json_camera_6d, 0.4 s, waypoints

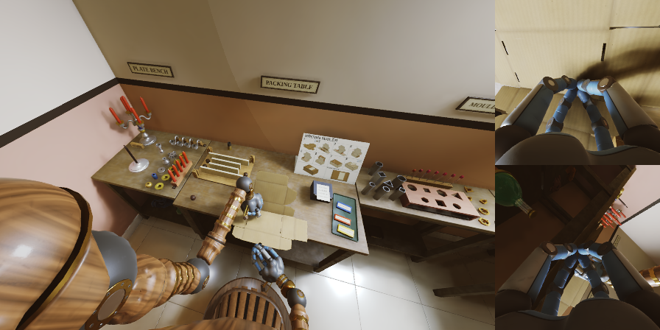R 52 463 914, -58 -45 69, -6 -81 -58, 10, tips 0 -15 179, 15 0 179, 0 15 179, -15 0 179. L 49 290 1014, 23 69 69, -84 50 -22, 8, tips 0 13 177, 14 0 178, 0 -15 178, -13 0 178. Base. Camera 1755, 0 -66 -75
{"right": {"position": [0.052, 0.463, 0.914], "rotation": [-0.815, 0.372, -0.444, -0.057, -0.814, -0.577], "gripper": 0.010, "thumb": [0.000, -0.015, 0.179], "index": [0.015, 0.000, 0.179], "middle": [0.000, 0.015, 0.179], "ring": [-0.015, 0.000, 0.179]}, "left": {"position": [0.049, 0.290, 1.014], "rotation": [0.498, 0.523, -0.692, -0.835, 0.503, -0.222], "gripper": 0.008, "thumb": [0.000, 0.013, 0.177], "index": [0.014, 0.000, 0.178], "middle": [0.000, -0.015, 0.178], "ring": [-0.013, 0.000, 0.178]}, "base": [0.000, 0.000, 0.000]}

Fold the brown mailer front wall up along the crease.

{"right": {"position": [0.036, 0.458, 0.930], "rotation": [-0.833, 0.376, -0.406, -0.051, -0.783, -0.621], "gripper": 0.010, "thumb": [0.000, -0.015, 0.179], "index": [0.015, 0.000, 0.179], "middle": [0.000, 0.014, 0.179], "ring": [-0.015, 0.001, 0.179]}, "left": {"position": [0.050, 0.302, 1.024], "rotation": [0.498, 0.524, -0.691, -0.835, 0.504, -0.220], "gripper": 0.012, "thumb": [0.000, 0.017, 0.180], "index": [0.014, 0.000, 0.178], "middle": [0.000, -0.015, 0.179], "ring": [-0.016, 0.000, 0.180]}, "base": [0.000, 0.000, 0.000]}
